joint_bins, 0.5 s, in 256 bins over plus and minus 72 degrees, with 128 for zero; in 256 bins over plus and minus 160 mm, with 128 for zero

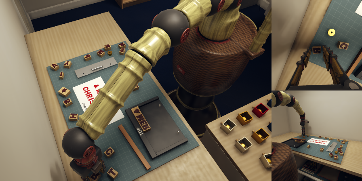R joints -19 70 6 38 0 66 -96, 823 277 54, 0 0 -100, -91 -42 0, 44. Torso joints 245. Base. Camera 821 562 887, -31 -51 -80, -86 52 0

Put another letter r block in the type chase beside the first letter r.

128 129 128 128 128 127 128 86 128 128 128 128
